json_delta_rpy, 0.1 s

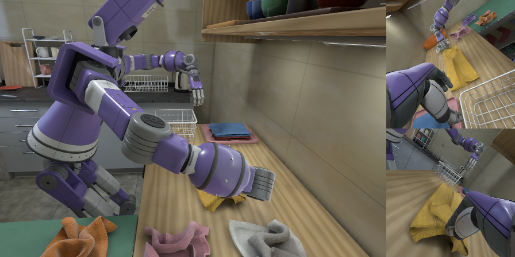R 480 -329 52, -1 32 -95, -4 95 32, 0, tips 12 40 124, 17 46 124, 4 49 126, -13 47 122. L 449 222 203, 0 0 -100, -15 99 0, 57, tips 15 -11 125, 21 -82 125, 4 -83 125, -12 -83 122. Base. Camera 268 -909 528, 15 91 -38, 99 -15 4

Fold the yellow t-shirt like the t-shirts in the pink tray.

{"right": {"position": {"x": -0.4, "y": -4.4, "z": 9.4}, "rotation": {"roll": -0.3, "pitch": 0.2, "yaw": -0.1}}}
